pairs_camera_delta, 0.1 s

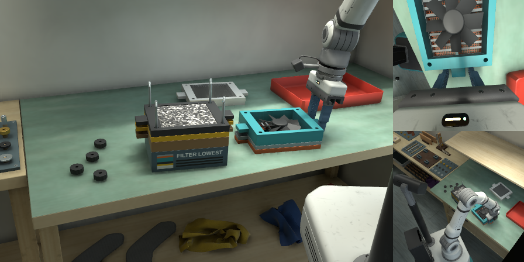R 306 -23 1103, -14 90 42, -21 -44 87, 48. Camera 1302, 3 -89 -45

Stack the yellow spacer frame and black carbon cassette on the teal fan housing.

position x=+0 y=-6 z=-3 rotation rx=+0.0 ry=+0.0 rz=+0.1
